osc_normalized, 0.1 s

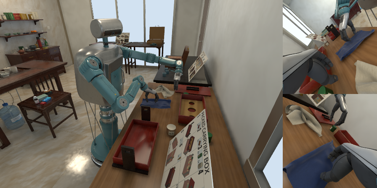R 413 39 41, 0 1 -100, 95 32 0, 51, tips 15 14 124, 21 79 126, 4 79 126. L 597 211 96, 0 -17 -99, -4 98 -17, 31, tips 15 -24 125, 21 -70 126, 4 -69 125. Base. Camera 627 -995 664, -25 85 -47, 96 27 -3

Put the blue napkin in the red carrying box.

[0.075, 0.029, -0.020, -0.009, -0.005, -0.111, -0.05, 0.000, 0.000, 0.000, 0.000, 0.000, 0.000, 0.000, 0.000, 0.000, 0.000, 0.000, 0.000, 0.000, 0.000, 0.000, 0.36, 0.000, 0.000, 0.000, 0.000, 0.000, 0.000, 0.000, 0.000, 0.000, 0.000, 0.000, 0.000]
